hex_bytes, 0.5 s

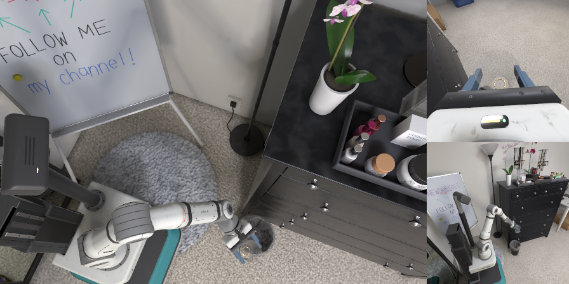R 143 1373 17, 50 63 -60, -75 -5 -66, 73. Camera 2151, 1 95 31, 100 -1 0

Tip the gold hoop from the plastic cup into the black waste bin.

76A658AAB82B9283D461A
